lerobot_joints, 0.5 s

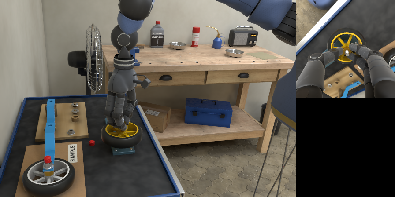R joints 117 31 -120 109 -67 17 120, 737 -137 92, 0 2 -100, 70 71 1, 12, tips 0 -18 176, 15 18 178, -15 16 178. Torso joints 733. Camera 910 666 531, -27 -87 -40, -96 28 5
{"j1.pos": 117.5, "j2.pos": 30.5, "j3.pos": -120.3, "j4.pos": 108.9, "j5.pos": -66.9, "j6.pos": 16.9, "j7.pos": 120.5, "grip.pos": 8, "thumb_x.pos": 0.0, "thumb_y.pos": -17.9, "thumb_z.pos": 176.4, "index_x.pos": 15.2, "index_y.pos": 18.0, "index_z.pos": 178.2, "middle_x.pos": -15.2, "middle_y.pos": 15.7, "middle_z.pos": 177.6, "t1.pos": 733.4}

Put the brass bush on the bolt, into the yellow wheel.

{"j1.pos": 116.3, "j2.pos": 30.5, "j3.pos": -120.4, "j4.pos": 108.9, "j5.pos": -66.5, "j6.pos": 15.7, "j7.pos": 120.5, "grip.pos": 0, "thumb_x.pos": 0.0, "thumb_y.pos": -10.7, "thumb_z.pos": 173.6, "index_x.pos": 15.2, "index_y.pos": 10.8, "index_z.pos": 175.5, "middle_x.pos": -15.2, "middle_y.pos": 11.9, "middle_z.pos": 176.4, "t1.pos": 733.4}
